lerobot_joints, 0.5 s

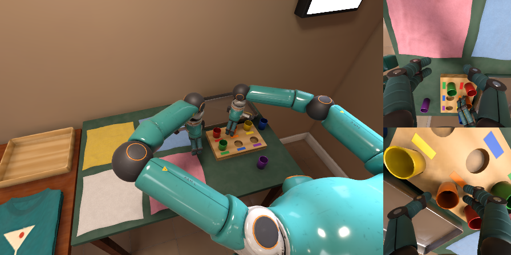R joints 106 22 -77 57 91 -86 -79, 569 29 908, 1 0 -100, -72 69 -1, 61, tips 0 -40 145, 12 38 147, -12 39 146. L joints 124 80 -103 110 -72 78 49, 459 269 998, 1 2 -100, 100 0 1, 61, tips 0 40 146, 12 -38 147, -12 -39 147. Torso joints 449. Base. Camera -32 399 1685, 64 -16 -75, -26 -97 -1
{"right_j1.pos": 105.8, "right_j2.pos": 21.7, "right_j3.pos": -77.4, "right_j4.pos": 56.9, "right_j5.pos": 91.5, "right_j6.pos": -86.3, "right_j7.pos": -79.1, "right_grip.pos": 48, "right_thumb_x.pos": 0.0, "right_thumb_y.pos": -39.7, "right_thumb_z.pos": 145.3, "right_index_x.pos": 11.5, "right_index_y.pos": 38.4, "right_index_z.pos": 146.8, "right_middle_x.pos": -11.5, "right_middle_y.pos": 38.7, "right_middle_z.pos": 146.3, "left_j1.pos": 124.2, "left_j2.pos": 80.4, "left_j3.pos": -103.3, "left_j4.pos": 109.6, "left_j5.pos": -71.5, "left_j6.pos": 77.9, "left_j7.pos": 49.4, "left_grip.pos": 49, "left_thumb_x.pos": 0.0, "left_thumb_y.pos": 40.0, "left_thumb_z.pos": 145.5, "left_index_x.pos": 11.5, "left_index_y.pos": -38.4, "left_index_z.pos": 146.7, "left_middle_x.pos": -11.5, "left_middle_y.pos": -38.7, "left_middle_z.pos": 146.7, "t1.pos": 448.6, "forward.pos": 0.0, "left.pos": 0.0, "turn_left.pos": 0.0}

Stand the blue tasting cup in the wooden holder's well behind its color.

{"right_j1.pos": 108.4, "right_j2.pos": 22.8, "right_j3.pos": -75.5, "right_j4.pos": 57.3, "right_j5.pos": 92.7, "right_j6.pos": -89.6, "right_j7.pos": -79.1, "right_grip.pos": 49, "right_thumb_x.pos": 0.0, "right_thumb_y.pos": -39.5, "right_thumb_z.pos": 145.2, "right_index_x.pos": 11.5, "right_index_y.pos": 38.8, "right_index_z.pos": 146.8, "right_middle_x.pos": -11.5, "right_middle_y.pos": 38.6, "right_middle_z.pos": 146.3, "left_j1.pos": 124.2, "left_j2.pos": 80.3, "left_j3.pos": -103.3, "left_j4.pos": 109.6, "left_j5.pos": -71.5, "left_j6.pos": 77.9, "left_j7.pos": 49.4, "left_grip.pos": 49, "left_thumb_x.pos": 0.0, "left_thumb_y.pos": 39.5, "left_thumb_z.pos": 145.5, "left_index_x.pos": 11.5, "left_index_y.pos": -38.7, "left_index_z.pos": 146.8, "left_middle_x.pos": -11.5, "left_middle_y.pos": -39.3, "left_middle_z.pos": 146.6, "t1.pos": 448.6, "forward.pos": 0.0, "left.pos": 0.2, "turn_left.pos": 0.0}
